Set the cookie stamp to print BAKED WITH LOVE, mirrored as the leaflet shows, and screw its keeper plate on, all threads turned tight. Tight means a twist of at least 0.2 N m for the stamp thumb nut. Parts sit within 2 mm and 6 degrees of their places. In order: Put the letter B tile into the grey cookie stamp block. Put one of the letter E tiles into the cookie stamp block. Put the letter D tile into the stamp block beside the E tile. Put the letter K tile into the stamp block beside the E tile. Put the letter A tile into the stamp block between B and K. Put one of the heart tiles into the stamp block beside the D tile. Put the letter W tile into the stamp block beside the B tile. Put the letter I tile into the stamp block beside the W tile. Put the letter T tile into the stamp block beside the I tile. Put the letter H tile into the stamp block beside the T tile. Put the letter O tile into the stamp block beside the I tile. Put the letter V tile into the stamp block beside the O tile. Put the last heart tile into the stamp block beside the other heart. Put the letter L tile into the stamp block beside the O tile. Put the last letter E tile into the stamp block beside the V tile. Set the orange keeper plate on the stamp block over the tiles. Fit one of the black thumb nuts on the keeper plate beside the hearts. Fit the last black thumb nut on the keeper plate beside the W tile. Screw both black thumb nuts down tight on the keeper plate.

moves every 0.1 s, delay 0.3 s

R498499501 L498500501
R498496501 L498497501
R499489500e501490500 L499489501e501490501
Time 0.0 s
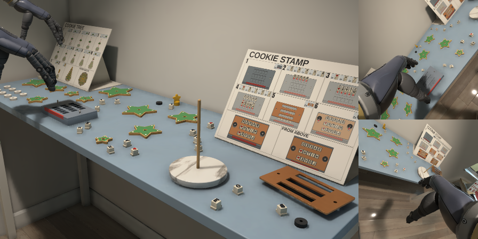C520 R408555459500600500593500537096t515488623i521606624m504606625r487607622l472604602e364547387 L384546566500600500407500463096t515512623i521394624m504394625r487393622l472396602e341538499

R499481500e500482500 L499481500e500482500
R498477500e500478501 L498477500e500478500
R498478501e500479501 L498479500e500479500
R499483501e499482500 L498483501e499482500
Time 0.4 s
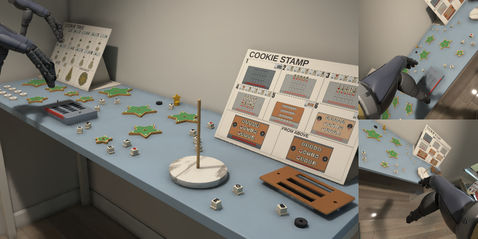C520 R408550459500600500593500537096t515488623i521606624m504606625r487607622l472604602e365542387 L385542566500600500407500463096t515512623i521394624m504394625r487393622l472396602e342534500

R499491501e499490500 L499491501e499490500
hold
hold
hold
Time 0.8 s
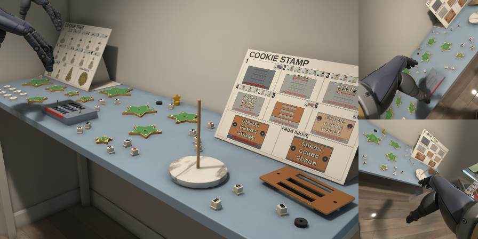C520 R408543459500600500593500537096t515488623i521606624m504606625r487607622l472604602e364535387 L384535566500600500407500463096t515512623i521394624m504394625r487393622l472396602e341526499

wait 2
Li499500500m500504500
Li498500500m500524497r500516501l500505502
Li496500500m501550480r500543492l502529507
Li495500500m502554456r502562465l506558491
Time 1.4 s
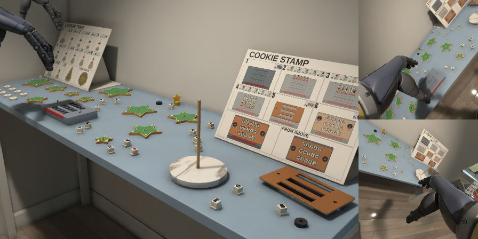C520 R408543459500600500593500537096t515488623i521606624m504606625r487607622l472604602e364535387 L384535566500600500407500463096t515512623i521394624m504395625r487393622l472396602e341527499

Lm502533457r503547448l507558463
Lm501512475l505531455
Lr501503481l501506468
Lm500501495l500500490
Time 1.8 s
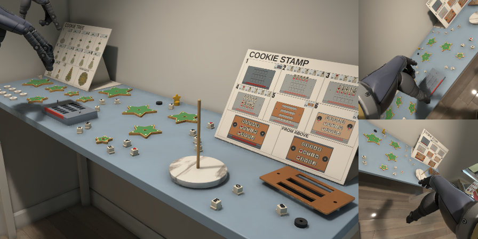C520 R408543459500600500593500537096t515488623i521606624m504606625r487607622l472604602e364535387 L384535566500600500407500463072t515512623i516395624m506454585r489458588l478455593e341527499

Lr500499496l500500495
Ri499500500m500496500 Lr500500498l500500498
Ri497500500m500476497r500484501l500495502 Lr500500498
Ri496500500m501450480r500456492l502471507 Lr500500499
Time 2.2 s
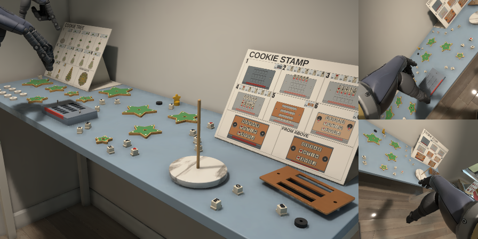C520 R408543459500600500593500537096t515488623i521606624m504606625r487607622l472604602e364535387 L384535566500600500407500463071t515512623i515396624m506456576r490461569l479462562e341527499

Ri495500500m502446456r502438465l506442491
Rm502467457r503454448l507442463
Rm501488475l505469455
Rr501497481l501494468
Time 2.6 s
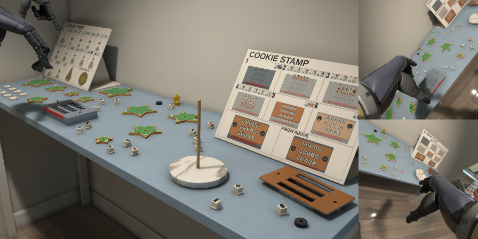C520 R408543459500600500593500537077t515488623i517605624m505555604r488560611l474571608e364535387 L384535566500600500407500463071t515512623i515396624m506456574r490460567l479461560e341527499

Rm500499495
Rr500500496l500500495
hold
Rr500500498
